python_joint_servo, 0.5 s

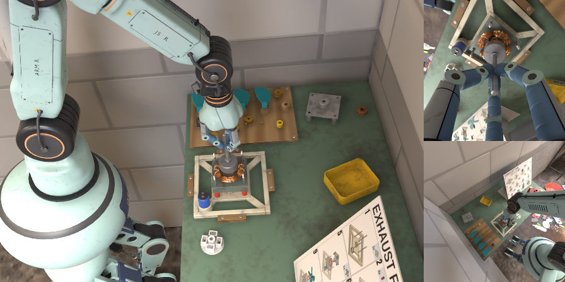R joints 12 4 127 2 41 -5, 339 -71 165, 0 0 -100, 99 -14 0, 3, tips 0 -9 146, 8 4 146, -9 5 146. Torso joints 275. Base. Camera 215 -779 1035, 8 64 -77, 96 -25 -10
arm.servo_j([0.201, 0.069, 2.215, 0.039, 0.718, -0.086])
arm.gripper.move(0.003)
arm.move_thumb(0.000, -0.009, 0.146)
arm.move_index(0.008, 0.004, 0.146)
arm.move_middle(-0.009, 0.005, 0.146)
torso.move(0.275)
base.move(0.000, 0.000, 0.000)

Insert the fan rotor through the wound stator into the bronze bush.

arm.servo_j([0.199, 0.093, 2.227, 0.040, 0.683, -0.085])
arm.gripper.move(0.000)
arm.move_thumb(0.000, 0.002, 0.140)
arm.move_index(-0.005, -0.003, 0.138)
arm.move_middle(0.006, -0.004, 0.137)
base.move(0.000, 0.000, -0.001)
